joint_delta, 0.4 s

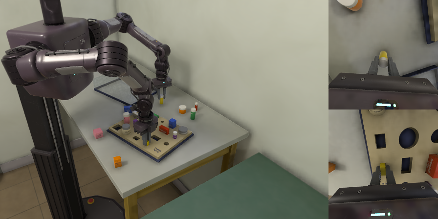R joints 101 -5 -131 94 -47 9 34, 399 33 41, 0 0 -100, 44 90 0, 13. L joints 103 86 -129 102 -64 -5 50, 359 466 51, 0 0 -100, -82 -58 0, 22. Torso joints 934. Base. Camera 694 -855 771, -20 84 -51, 97 24 2

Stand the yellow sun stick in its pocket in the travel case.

R499501499500501499499511 L533488556565410503581496 B500500500
